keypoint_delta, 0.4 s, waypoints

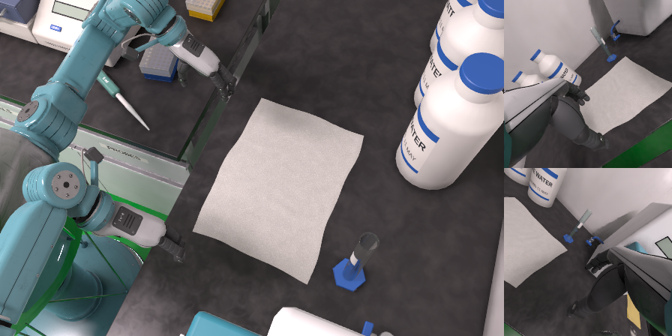R -202 781 258, 0 100 0, 94 0 -33, 82, tips 15 -2 124, 21 95 126, 4 96 125. L -129 795 608, 0 100 0, -93 0 36, 82, tips 15 2 124, 21 -95 126, 4 -95 125. Camera 1037, -3 89 46, 100 4 0

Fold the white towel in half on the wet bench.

R520556556532500478472498522t500519500i500482500m500481500 L552548553535501481472499516t500481500i500519500m500519500
